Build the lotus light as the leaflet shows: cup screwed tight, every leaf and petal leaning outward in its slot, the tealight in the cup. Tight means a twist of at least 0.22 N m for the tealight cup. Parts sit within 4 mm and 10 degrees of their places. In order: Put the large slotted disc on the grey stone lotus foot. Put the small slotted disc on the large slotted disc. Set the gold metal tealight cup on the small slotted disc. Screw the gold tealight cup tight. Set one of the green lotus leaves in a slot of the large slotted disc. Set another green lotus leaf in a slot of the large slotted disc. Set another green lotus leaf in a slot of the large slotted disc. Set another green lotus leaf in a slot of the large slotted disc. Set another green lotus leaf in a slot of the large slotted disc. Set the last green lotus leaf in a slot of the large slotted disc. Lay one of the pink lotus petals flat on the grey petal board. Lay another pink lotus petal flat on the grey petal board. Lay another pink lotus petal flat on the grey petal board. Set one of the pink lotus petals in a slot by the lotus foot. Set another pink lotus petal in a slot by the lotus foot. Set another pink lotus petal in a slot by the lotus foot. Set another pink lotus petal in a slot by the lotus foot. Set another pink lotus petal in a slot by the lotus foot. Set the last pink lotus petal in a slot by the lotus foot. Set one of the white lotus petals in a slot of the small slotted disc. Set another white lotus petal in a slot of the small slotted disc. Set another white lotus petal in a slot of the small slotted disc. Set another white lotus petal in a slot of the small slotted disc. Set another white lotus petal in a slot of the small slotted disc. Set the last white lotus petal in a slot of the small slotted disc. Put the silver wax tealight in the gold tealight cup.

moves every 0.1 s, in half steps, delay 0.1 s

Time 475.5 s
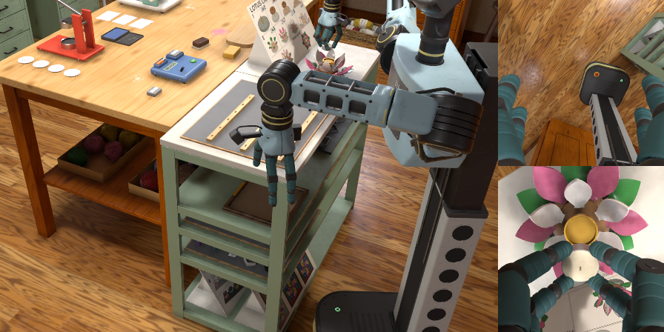C536 R581729761499600500422500437014t519485630i519516630m481514630r481485630e624654700 L517681491500600500478500597112t519566631i519434631m481434631r481566631e589631465

R515524480i501491498m501492497r501508498
R516530479i502491497m501492497r501508497
R513532481i502491497m502492497r502508497
R511532486i502491497m502493497r502508497
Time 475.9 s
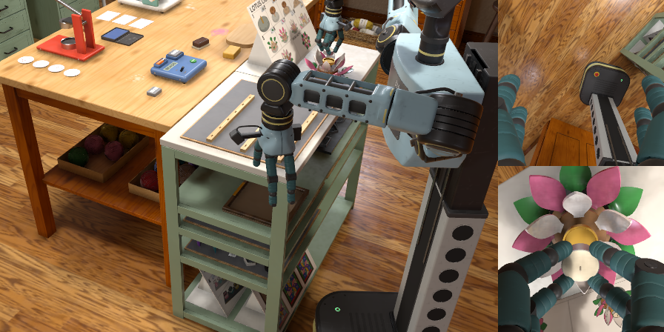C536 R583733758499600500422500437014t519484630i519516630m481514630r481485630e626653699 L517681491500600500478500597112t519566631i519434631m481434631r481566631e589631465

R507526492i502491497m502493497r502508497
R505522496i502491497m502493497r502508497
R503516496i502491497m502492497r502508498
R502514499i502491497m502492497r502508498
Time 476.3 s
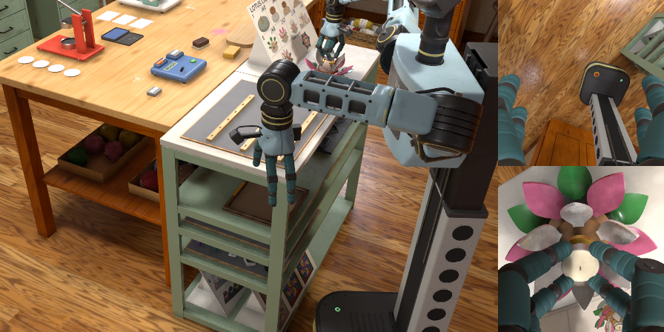C536 R584738757499600500422500437014t519484630i519516630m481514630r481485630e626654700 L516681491500600500478500597112t519566631i519434631m481434631r481566631e588631465

R502510499i502491497m502493497r502508498
R502508499i502491497m502493497r502508497
R501506497i502491497m502493497r502508497
Ri502491497m502493497r502508497
